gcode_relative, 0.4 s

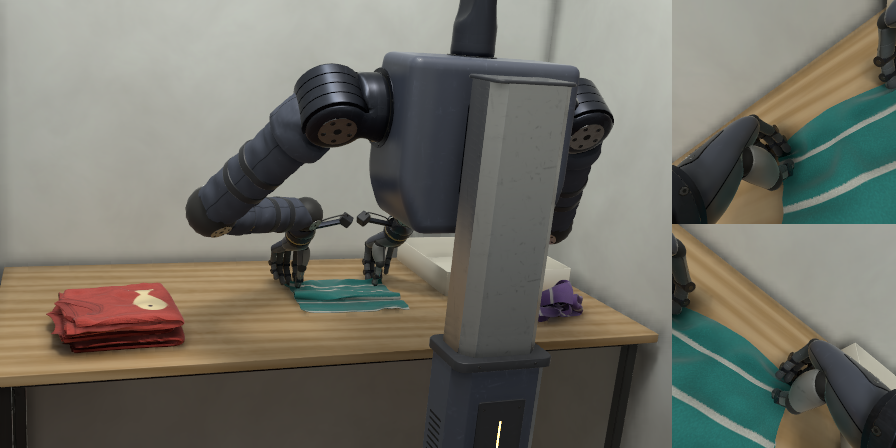R 584 -83 16, 2 6 -100, 100 4 2, 15, tips 15 29 125, 21 58 126, 4 61 125, -12 61 122, -28 63 109. L 574 111 15, 3 -5 -100, -100 -4 -2, 12, tips 16 -37 121, 21 -62 124, 4 -65 124, -13 -64 121, -28 -66 109. Base. Camera -1134 630 610, 91 -32 -24, -32 -95 7

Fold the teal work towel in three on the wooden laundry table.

T1 G91 G1 X0.0 Y0.0 Z0.0 A0.0 B0.0 C0.0 S0.0
T1 M100 (thumb) 0.1 6.3 -0.3
T1 M100 (index) 0.0 -7.7 -1.3
T1 M100 (middle) 0.0 -6.4 0.0
T1 M100 (ring) 0.0 -7.5 0.1
T1 M100 (little) -0.3 -5.2 0.0
T2 G91 G1 X0.0 Y0.0 Z0.0 A0.0 B0.0 C0.0 S4.3
T2 M100 (thumb) 0.0 -2.5 0.2
T2 M100 (index) 0.0 2.4 0.0
T2 M100 (middle) 0.0 3.4 0.0
T2 M100 (ring) 0.0 3.3 0.0
T2 M100 (little) -0.1 2.9 0.0
